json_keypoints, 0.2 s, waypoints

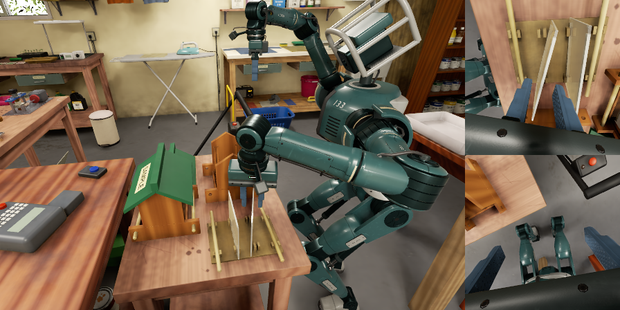R 409 -77 339, 0 0 -100, 0 -100 0, 110. L 409 411 128, 0 -14 -99, 100 -3 0, 30. Base. Camera 412 920 560, 8 -86 -50, -100 -8 -2
{"right": {"points": [409.0, -77.6, 459.0, 409.1, -12.5, 339.0, 409.1, -142.5, 338.9]}, "left": {"points": [409.8, 428.0, 246.9, 434.3, 410.7, 128.1, 384.7, 412.1, 128.0]}, "base": [0.0, 0.0, 0.000]}

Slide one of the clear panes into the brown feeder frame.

{"right": {"points": [409.2, -77.6, 458.8, 409.2, -12.4, 338.9, 409.2, -142.4, 338.7]}, "left": {"points": [409.7, 428.1, 226.9, 434.3, 410.7, 108.1, 384.7, 412.1, 108.0]}, "base": [0.1, 0.6, 0.001]}
